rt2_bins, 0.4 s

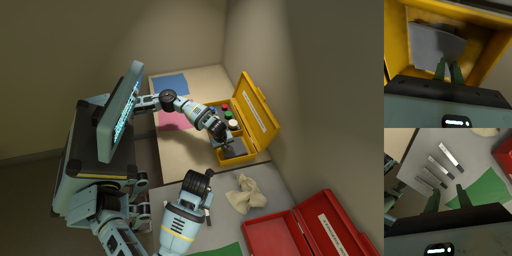R 436 -318 1003, 0 1 -100, 82 -57 -1, 40. L 675 -13 835, 31 0 -95, -95 -2 -31, 14. Base. Camera 389 -546 1793, 11 59 -80, 97 -22 -3

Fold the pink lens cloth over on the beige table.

0 128 128 128 128 128 128 163 123 128 129 129 143 128 222 128 128 128
